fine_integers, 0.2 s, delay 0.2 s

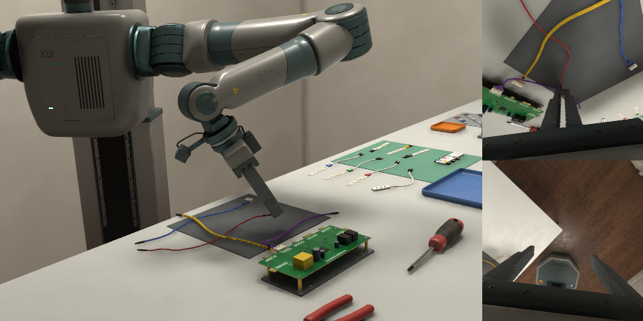R 650 30 293, 0 0 -100, 0 -100 0, 128. L 385 506 47, -18 47 -86, -94 -35 1, 9. Camera 1461 634 473, -94 -17 -29, -16 99 -4
65046,2976,29294,31400,8,-41,12800,38461,50625,4711,-22782,15856,6304,935

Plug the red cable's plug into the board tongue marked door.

65043,2998,29282,31410,15,-22,12800,41902,51518,4338,-19225,19280,5253,35
